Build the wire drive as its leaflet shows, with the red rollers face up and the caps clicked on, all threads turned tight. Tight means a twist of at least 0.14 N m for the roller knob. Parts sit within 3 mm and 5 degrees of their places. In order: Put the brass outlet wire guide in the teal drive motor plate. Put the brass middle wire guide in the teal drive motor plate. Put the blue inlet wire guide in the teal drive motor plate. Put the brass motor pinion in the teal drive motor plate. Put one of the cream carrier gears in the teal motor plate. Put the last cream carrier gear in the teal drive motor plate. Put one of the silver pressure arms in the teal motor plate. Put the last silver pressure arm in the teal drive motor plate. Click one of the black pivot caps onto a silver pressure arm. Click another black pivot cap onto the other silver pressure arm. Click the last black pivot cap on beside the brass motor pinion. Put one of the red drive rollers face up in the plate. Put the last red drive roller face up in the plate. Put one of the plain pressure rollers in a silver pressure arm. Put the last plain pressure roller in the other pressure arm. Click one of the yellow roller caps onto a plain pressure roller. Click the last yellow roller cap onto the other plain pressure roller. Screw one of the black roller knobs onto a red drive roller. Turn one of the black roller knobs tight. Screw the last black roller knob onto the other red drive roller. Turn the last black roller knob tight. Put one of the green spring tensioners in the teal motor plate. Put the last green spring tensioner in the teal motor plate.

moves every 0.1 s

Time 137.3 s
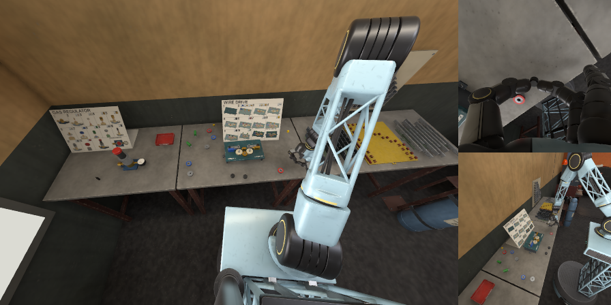C555 R612711380496600504571506430010t500481658i530600674m500514660r470603673e581536346

R443489509500515500500i500496502e455489498
R447490508500515500500i500496502r500500499e454491497
R449491508499514500500r500497502e452493497
R450490508500514501500m500483491r500495503e452494496
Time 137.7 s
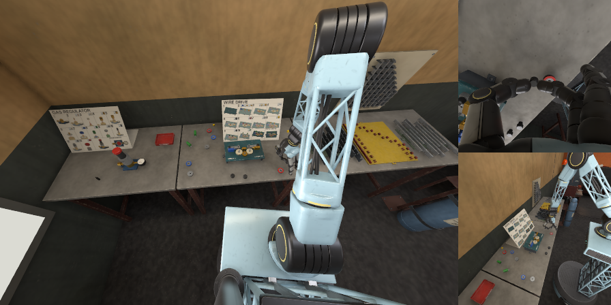C555 R589707383498600505554505416010t500481658i530596676m500514660r470602673e562531345

R452490508500514501500e452495494
R453491508500513500500i500499500r500499500e452497492
R453492508500513500500e453498490
R453491508500512500500r500499500e453498489
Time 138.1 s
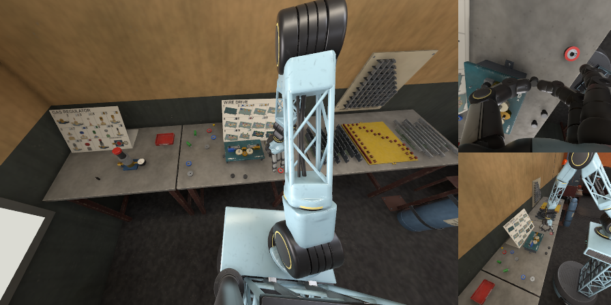C555 R569703387498600506536506407010t500482658i530594676m500515661r470599675e542530341

R453491508500512500500e453499487
R452491508500511500500r500497501e453501485
R450492508500511500500e454503483
R448493509500510500500
